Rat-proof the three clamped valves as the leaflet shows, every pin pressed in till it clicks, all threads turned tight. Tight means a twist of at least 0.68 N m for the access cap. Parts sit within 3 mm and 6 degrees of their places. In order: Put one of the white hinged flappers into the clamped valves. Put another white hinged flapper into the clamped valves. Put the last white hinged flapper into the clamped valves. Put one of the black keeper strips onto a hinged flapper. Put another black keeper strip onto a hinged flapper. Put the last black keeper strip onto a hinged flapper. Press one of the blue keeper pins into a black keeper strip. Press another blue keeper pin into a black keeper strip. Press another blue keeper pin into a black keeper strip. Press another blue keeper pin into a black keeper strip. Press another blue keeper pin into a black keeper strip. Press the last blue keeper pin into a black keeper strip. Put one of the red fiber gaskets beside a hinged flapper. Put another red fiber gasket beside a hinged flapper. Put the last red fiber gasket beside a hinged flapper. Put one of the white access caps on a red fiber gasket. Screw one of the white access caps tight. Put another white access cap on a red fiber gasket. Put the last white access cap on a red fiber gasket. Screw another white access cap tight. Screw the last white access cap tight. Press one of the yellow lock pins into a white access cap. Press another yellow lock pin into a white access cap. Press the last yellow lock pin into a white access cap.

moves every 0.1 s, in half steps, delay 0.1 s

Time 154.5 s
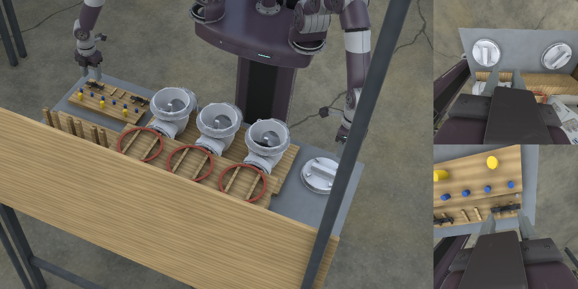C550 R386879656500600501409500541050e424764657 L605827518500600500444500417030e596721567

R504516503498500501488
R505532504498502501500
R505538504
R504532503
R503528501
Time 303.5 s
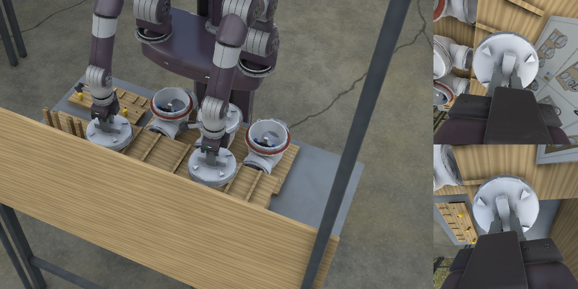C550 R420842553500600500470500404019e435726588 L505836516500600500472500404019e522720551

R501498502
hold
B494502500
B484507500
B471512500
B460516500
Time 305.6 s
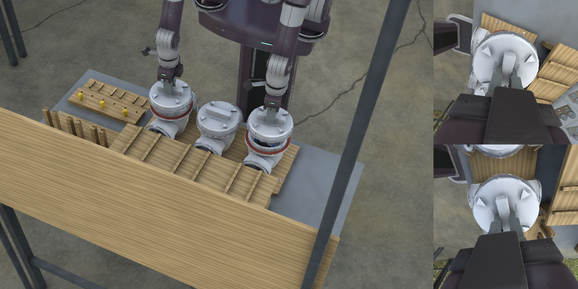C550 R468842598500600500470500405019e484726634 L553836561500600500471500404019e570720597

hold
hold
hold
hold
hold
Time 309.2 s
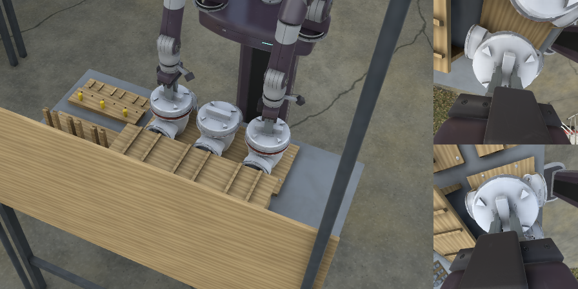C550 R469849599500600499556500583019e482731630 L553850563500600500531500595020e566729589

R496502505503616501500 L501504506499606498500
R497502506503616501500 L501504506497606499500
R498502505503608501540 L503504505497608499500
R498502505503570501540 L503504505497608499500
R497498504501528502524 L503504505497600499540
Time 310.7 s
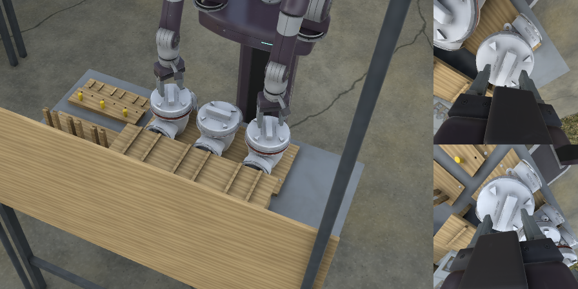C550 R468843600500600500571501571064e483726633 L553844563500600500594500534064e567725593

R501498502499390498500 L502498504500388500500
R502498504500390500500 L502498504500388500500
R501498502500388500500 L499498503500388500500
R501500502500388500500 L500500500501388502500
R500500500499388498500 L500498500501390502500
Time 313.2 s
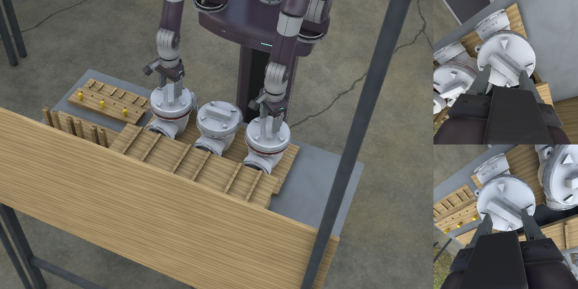C550 R468843600500600500579500439064e483726633 L553844563500600500564500423064e568725593

L501500502500474500500
L501500502
hold
R501502502 L501500502
R503514501 L500512500
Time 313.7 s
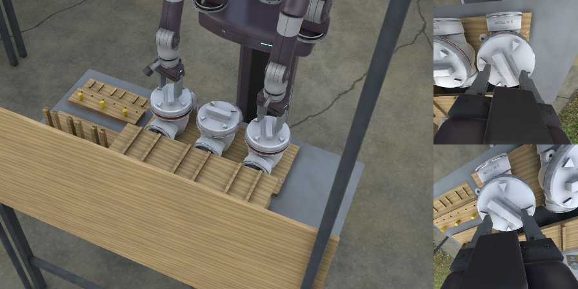C550 R468843600500600500579500439064e483726633 L553844563500600500578500437064e568725593

R503526501 L500526500498500501500
R503530501500498500500 L499530498
R503526501 L500524500
R501514502 L501512502
hold
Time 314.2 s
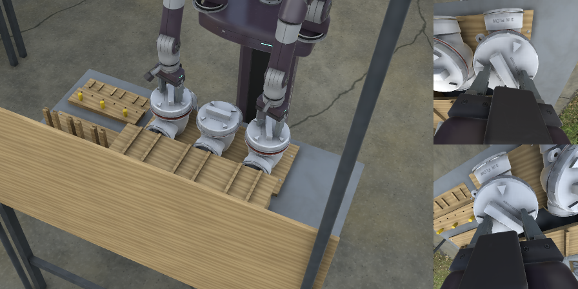C550 R469850599500600501580500439064e482731629 L553850563500600500578500437064e566729590

hold
R501498502497500499460 L499498503500500500460
R501498502499500498460 L500498500500500500460
R501498502500500500460 L500498500500500500460
R500498500500500500470 L501498502500500500490
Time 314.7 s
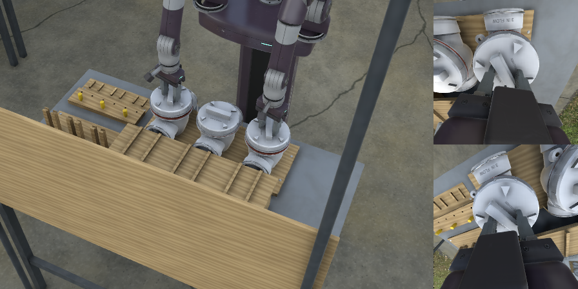C550 R469850600500600500580500440029e482731630 L553850563500600500578500437033e566730590

L501498502500500500490
L499498503500500500490
L499498503500500500480
hold
R500498500498508501500 L499498503500508500500
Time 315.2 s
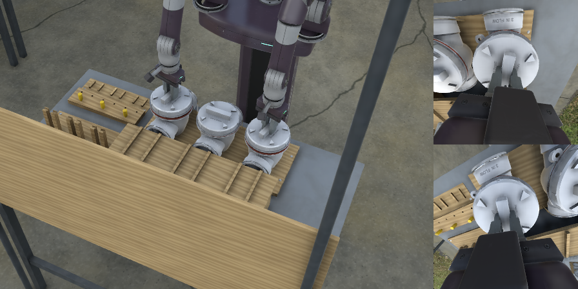C550 R469850600500600500580500440019e482731629 L553850563500600500578500437020e566730590

R500498500498546501500 L499498503499546498500
R500498500498588501500 L499500503499588498500
R500498500501612502500 L499500503499610498500
R500498500501616502500 L499500503499616498500
R500498500501614502500 L499500503499616498500
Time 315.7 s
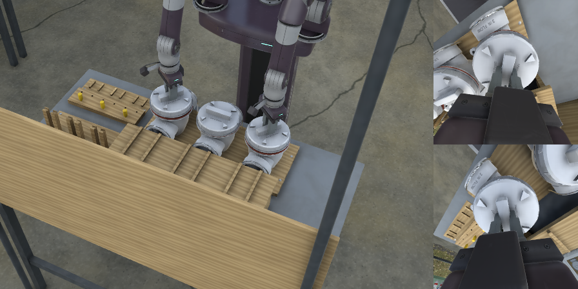C550 R469850599501600500529500404019e481731629 L553850563499600500526500404019e566730589

R500498500501614502500 L499500503499614498500
R500498500501616502500 L499500503497614499500
R498498501501616502500 L499500503497616499500
R498498501501616502500 L499500503497616499500
R499498503503614501500 L499498503496616497500
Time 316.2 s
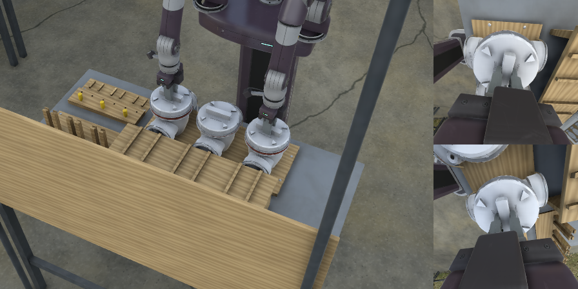C550 R469850599501600499432500426019e481731629 L553851563499600501431500428020e566730589

R499498503503614501500 L499498503496616497500
R501498502503614501500 L499498503497616499500
R501498502503614501500 L499498503497614499500
R501498502503614501500 L499498503497616499500
R501498502502614499500 L499498503497616499500
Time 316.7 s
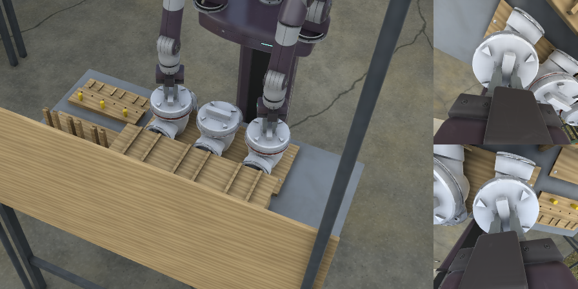C550 R469850599500600499402500521019e482731629 L553851563500600501403500523020e566730589

R501498502502614499500 L499498503497616499500
R501498502502614499500 L499498503497616499500
R501498502502614499500 L499498503497616499500
R501498502502614499500 L499498503497614499500
R503498501502614499500 L499498503497614499500
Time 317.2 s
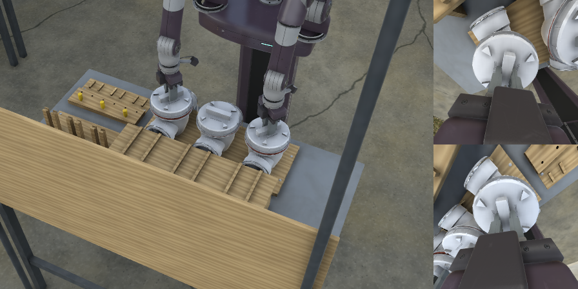C550 R468850599499600499468500595019e481731629 L553851563500600501471499596020e566730589

R503498501502614499500 L499498503497616499500
R503498501500614500500 L499498503497614499500
R503498501500614500500 L499498503497614499500
R503498501500614500500 L501498502497616499500
R502498499500614500500 L501498502497616499500
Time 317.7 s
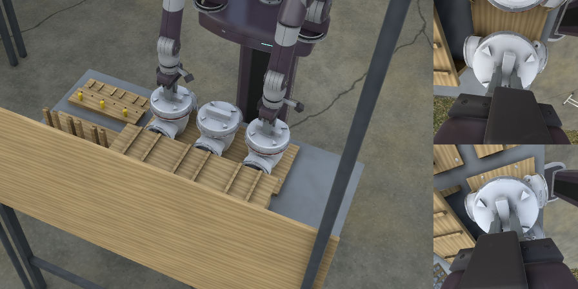C550 R468851599500600500557500582019e481731629 L553851563500600500558500581020e566730589

R502498499500614500500 L501498502497616499500
R502498499500614500500 L501498502497614499500
R502498499500608500540 L499498503497608499540
R502498499500568500540 L499498503497568499540
R500498500500526500540 L501498502497526499540
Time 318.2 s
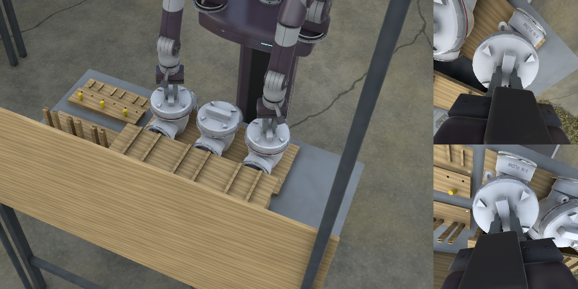C550 R469851599500600499600500494024e481731628 L553851563500600501600500492024e566730589

hold
R502496504
R502490504 L501490502
R501482502500496500500 L501480502500498500500
R501470502500484500500 L501468502500486500500
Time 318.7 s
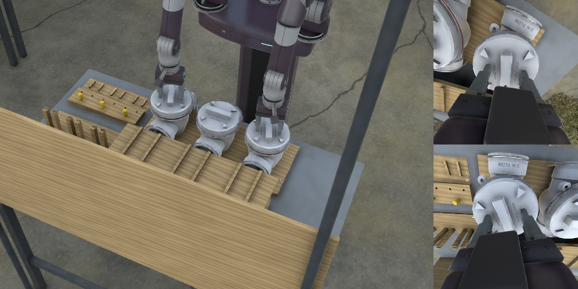C550 R469850599500600499599500483064e482730629 L553850563500600500598500481064e566729590

R501462502500466500500 L501462502500466500500
R501472502500434500500 L501472502501432502500
R501488502502406499500 L501488502501404502500
R500498500500392500500 L501498502501392502500
R500500500500388500500 L500500500500390500500
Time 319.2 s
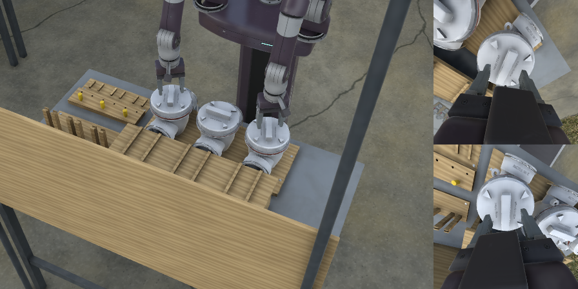C550 R469844599500600500593500536064e483726631 L553844563500600500594500534064e567725592

R501498502499388498500 L501500502500388500500
R502498504499388498500 L499498503500386500500
R500498504500388500500 L499498503501388502500
R499498503500386500500 L501498502501388502500
R500498500499388498500 L501498502501390502500
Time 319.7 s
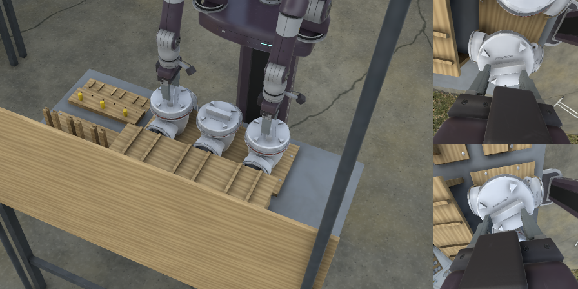C550 R469844599500600500518500598064e483726632 L553845563500600500521500598064e567725592

R501498502499388498500 L501498502500388500500
R501498502500390500500 L501498502500388500500
R501498502500388500500 L501498502501388502500
R501500502500388500500 L501498502501388502500
R501500502500388500500 L501500502501388502500
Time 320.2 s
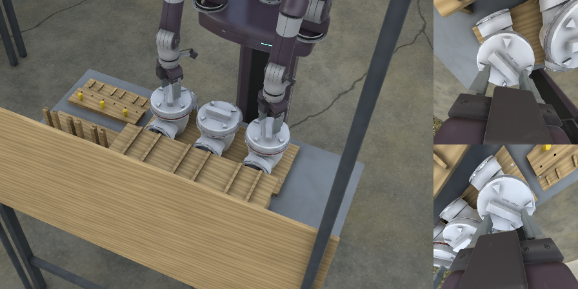C550 R469844599500600500434500575064e483726632 L553844563500600500436500577064e567725592

R501498502500388500500 L501500502500388500500
R501498502499388498500 L501498502500388500500
R501498502499388498500 L501498502498388501500
R501498502500390500500 L501498502499390503500
R501498502500388500500 L499498503501390502500
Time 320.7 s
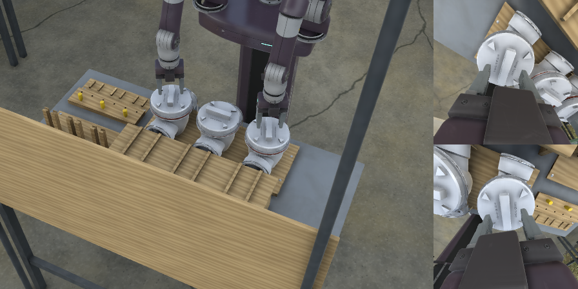C550 R469844599501600500401500483064e482726631 L553845563500600500401500486064e567725592

R501498502500388500500 L501498502501388502500
R499500503500388500500 L501498502500388500500
R499500503499388498500 L501498502498388501500
R502498504499388498500 L499498503498388501500
R501498502497390499500 L501498502501388502500
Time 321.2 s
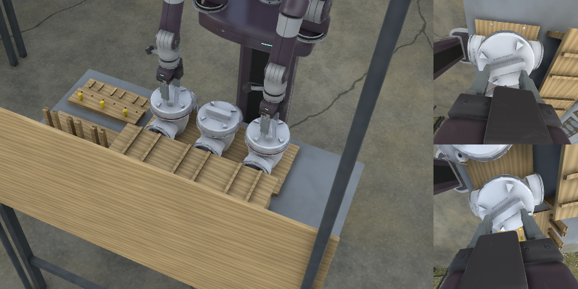C550 R468844599501600500471500404064e482726631 L553844563500600499468499405064e567725593

R501498502498388501500 L501498502501388502500
R501498502500388500500 L501500502501388502500
R501498502500390500500 L501500502498390501500
R501498502499396498500 L501498502500396500500
R501498502499432498500 L501498502500434500500
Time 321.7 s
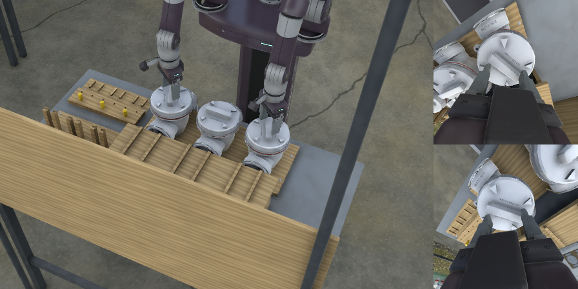C550 R469844599500600500557500418064e483726631 L553845563500600500555500417064e567725592

L501498502500474500500
hold
hold
R501516502 L501514502
R499530503 L501530502
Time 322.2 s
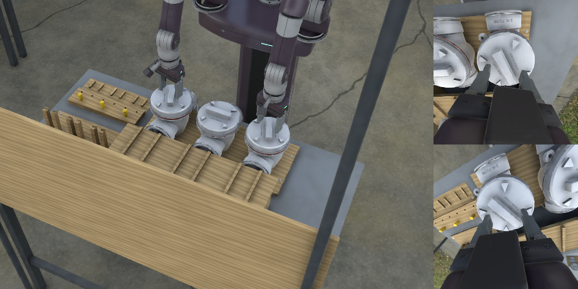C550 R469844599500600500579500439064e482727631 L553845563500600500577500437064e567726592

R499534503 L501534502
R501526502498500501500 L499526503
R501514502 L499514503
L501504502
R502498504
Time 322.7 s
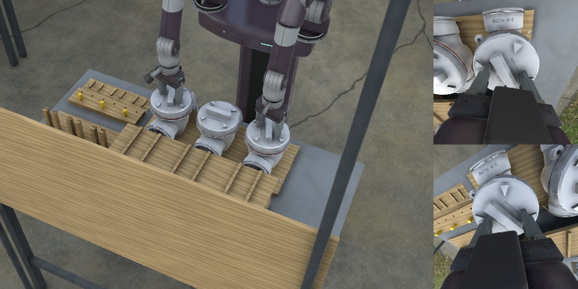C550 R468851599500600500579500439064e481731628 L553852563500600500577500436064e565730589

R502498504500500500460 L501498502498500501460
R501498502500500500460 L501498502498500501460
R500498500500500500460 L501498502500500500460
R501498502500500500466 L499498503500500500467
hold
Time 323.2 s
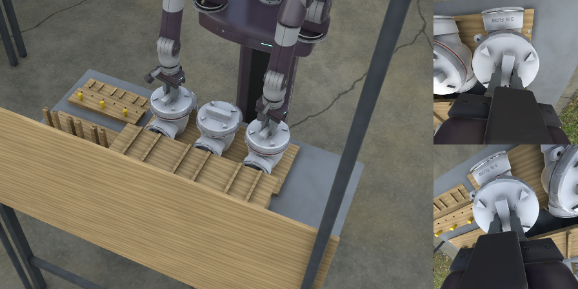C550 R469851599500600500579500439021e481731628 L553852563500600499577500436021e566730589

L499498503500500500500
R500498500500508500500 L499498503500506500500
R500498500500544500500 L499498503500544500500
R500498500501584502500 L499498503500584500500
R500498500501604502500 L501498502499604498500
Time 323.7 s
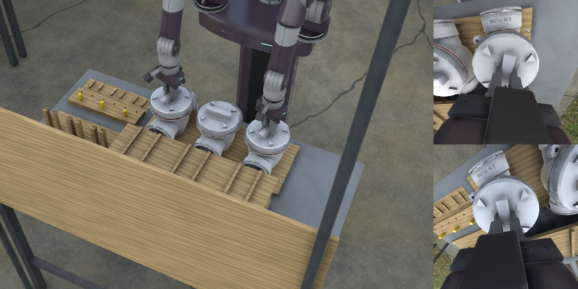C550 R469851599500600500565500424019e481731628 L553852563500600500563500422019e566730589

R500498500501610502500 L501498502499608498500
R500498500501608502500 L501498502499608498500
R500498500501608502500 L501498502499608498500
R500498500501610502500 L501498502499608498500
R500498500501610502500 L501498502497606499500
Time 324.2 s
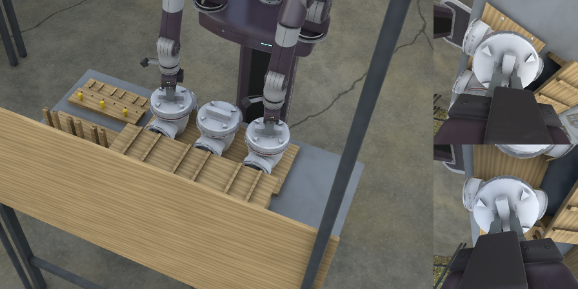C550 R469851599500600500473500404019e481731628 L553852563499600501471500404019e566731588

R500498500501610502500 L501498502496608497500
R500498500501608502500 L501498502496608497500
R500498500501608502500 L501498502496608497500
R500498500501610502500 L501498502497608499500
R501498502501610502500 L500498500497608499500
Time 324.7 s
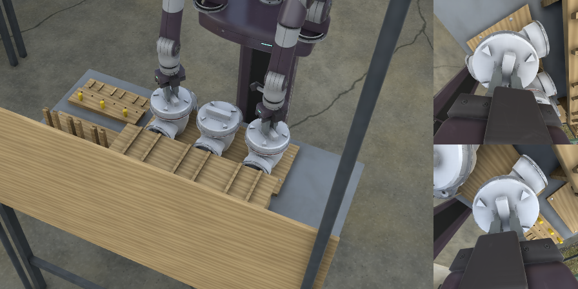C550 R469851599500600499409500460019e481731628 L553852563499600501408500461020e566731588

R501498502501610502500 L500498500497608499500
R501498502500610500500 L500498500497608499500
R501498502500610500500 L500498500497608499500
R501498502500608500500 L500498500496606500500
R501498502500608500500 L498498501496606500500
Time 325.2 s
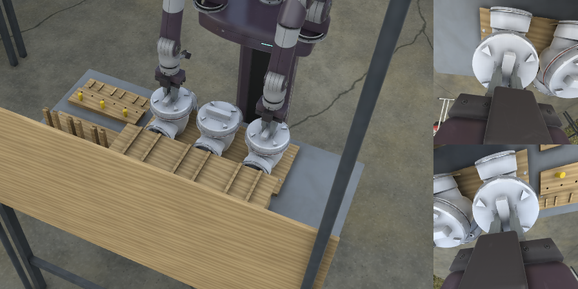C550 R469852599500600499422500563019e481732628 L553852563500600501422499563020e566731588

R501498502500608500500 L498498501497608499500
R500498500500608500500 L498498501497608499500
R500498500500608500500 L498498501497606499500
R500498500500606500500 L498498501497604499500
R500498500500586500500 L498498501497586499500
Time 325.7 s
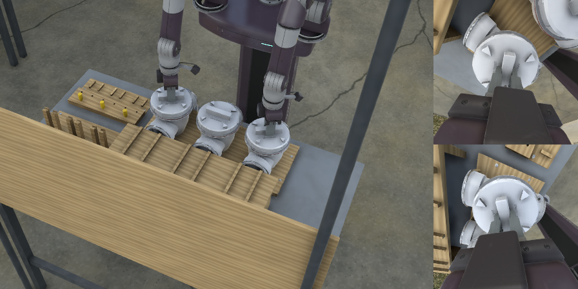C550 R469852599500600500499500600019e481732627 L553852563500600501499499600020e565731588

R500496500500564500500 L499498503498566501500
R500496500500554500500 L499498503498554501500
R500496500500550500500 L499498503498550501500
R501496502500538500500 L501498502497538499500
R500496500500520500500
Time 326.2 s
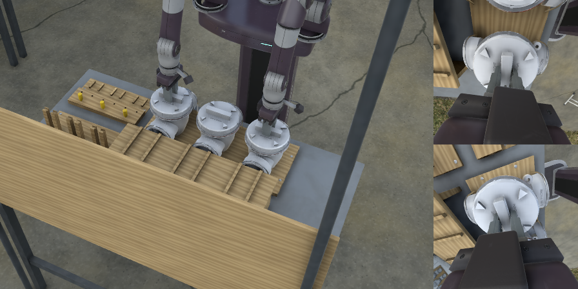C550 R468852599500600500557500582025e481732627 L553852563500600500556500583025e565731588

hold
R501496502500510500500
hold
R503496501500510500523 L503498501500508500523
hold
hold
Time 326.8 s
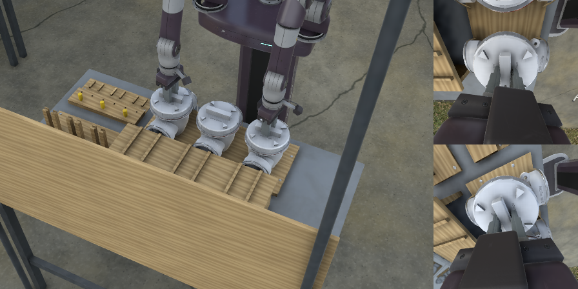C550 R468852599500600499560501580045e481732627 L553852563500600500559500581045e565731588

R501500502
R499500503
hold
hold
hold
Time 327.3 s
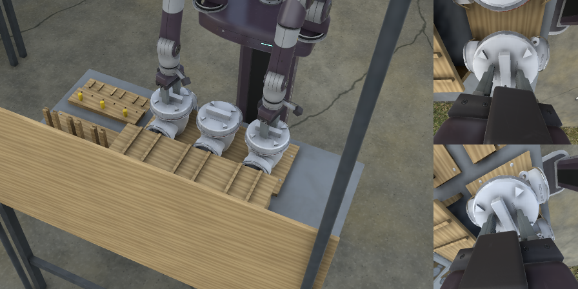C550 R468852599500600500562500579048e481732627 L553852563500600500561500579048e565731588

R501476502500498500500 L501478502
R496456502500492500482 L504456503500500500503
R483442507500462500500 L517432502
R465446515500432500500 L537422500
R444464519500414500500 L564428499
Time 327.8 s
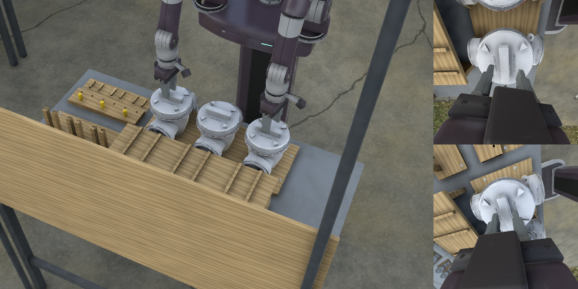C550 R466843600500600499547501588030e482727631 L555842563500600500561500579051e568725592

R428486523502410499500 L587444496
R422504525502408499500 L602464494
R420514526500410500500 L608480493499500498500
R423524526500410500500 L612490495
R428532526501408502500 L613496497
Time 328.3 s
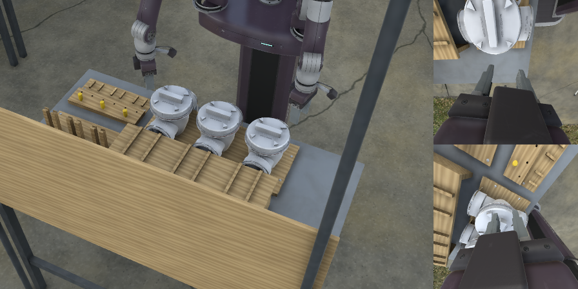C550 R447842606501600499469501595030e472726636 L579832561499600499561501579051e583716599

R432540526499408503500 L606502498
R436548524499410503500 L597506497
R441556521500410500500 L580510497
R444562519500408500500 L567512497
R450568516498410501500 L550510500
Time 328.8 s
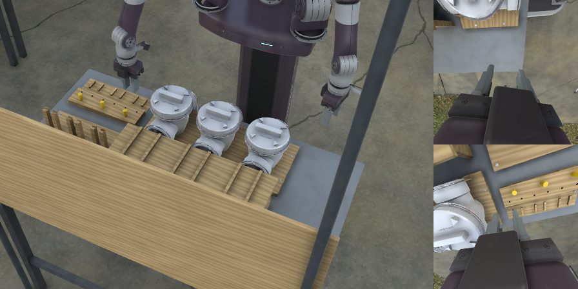C550 R429856612501600500406501534030e456739636 L604834559498600500561501579051e598717597

R460570515499412503500 L535508501501500497500
R475570512499420503500 L519504501
R485564506499434503500 L507502501
R493552504498462501500
R499536503498486501500
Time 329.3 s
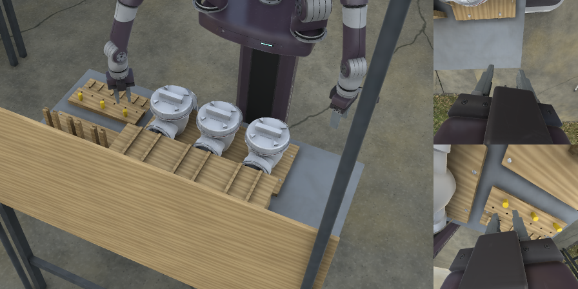C550 R422872614501600500404501473030e448754635 L608835559499600500561500579051e600719596

R501518502
hold
hold
hold
R502512499501500502500
R502526499
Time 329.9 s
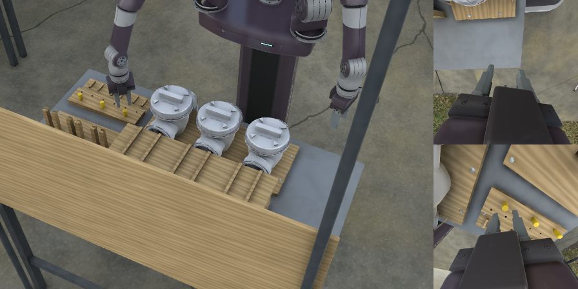C550 R422875614500600500404500472030e448757634 L608835559500600500561500579051e600719596

R502532499
R500530500
R501528502
R501522502
R501512502
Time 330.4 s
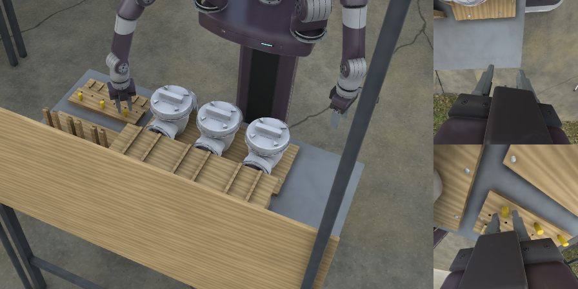C550 R422883614500600500404500472030e447764633 L608835559500600500561500579051e600719596

hold
hold
R501498502500500500470
hold
hold
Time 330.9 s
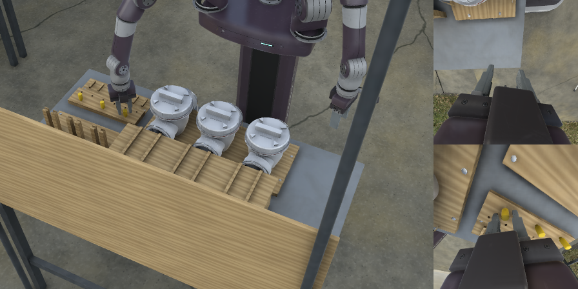C550 R422884614500600500404500472015e447764633 L608835559500600500561500579051e600719596

hold
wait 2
R501480502
R503458501
R504434500
R511416499
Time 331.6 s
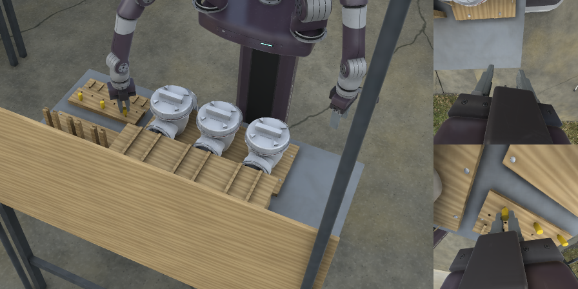C550 R422879614499600500404499472015e448757634 L608835559500600500561500579051e600719596

R519402497
R529394495
R542396493
R552398490
R561404487
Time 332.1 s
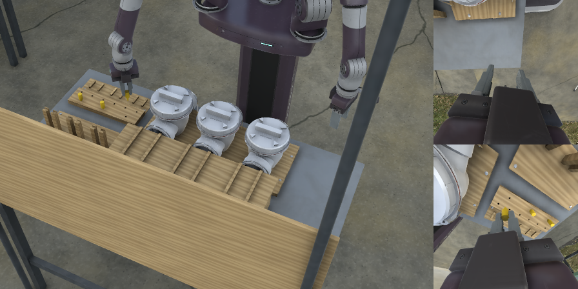C550 R430853612499600500404499472015e459735637 L608835559500600500561500579051e600719596

R569412485
R580424483
R588436481
R598454478
R606472476
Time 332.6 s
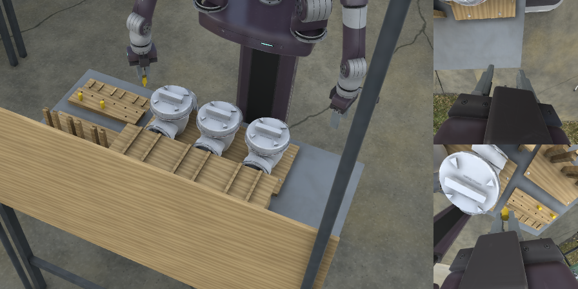C550 R449833607498600500404499472015e477720640 L608835559500600500561500579051e600719596

R610486476
R610494476
R610498476
R610500476499500498500
R611500478
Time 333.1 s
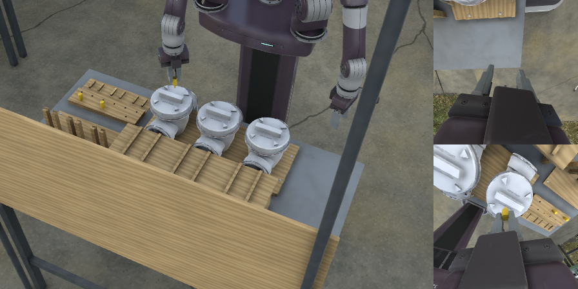C550 R475831600499600500404499472015e489717639 L609835559500600500561500579051e600719596

R613500477
R613500477
R610500476
R610500476
R610500476
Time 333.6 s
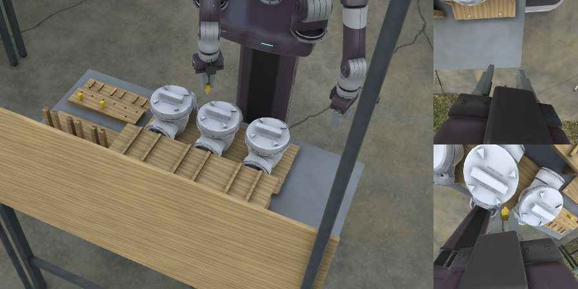C550 R503831594498600500404498472015e503718635 L609835559500600500561500579051e600719596

R610500476
R612500475
R610500476
R606506476
R591524479499500498500
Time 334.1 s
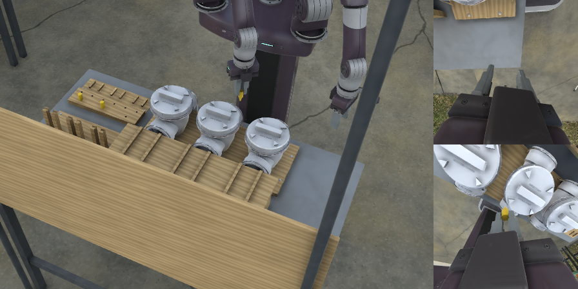C550 R532831587499600500404499472015e518722631 L609835559500600500561500579051e600719596

R570544486
R542554493
R519554497
R505546502
R499534503
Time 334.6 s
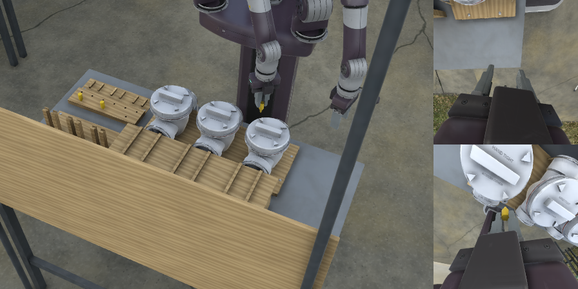C550 R548842583499600501404499472015e528732624 L609835559500600500561500579051e600719596

R497518504
hold
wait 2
R499498503
R499500503
R499510503
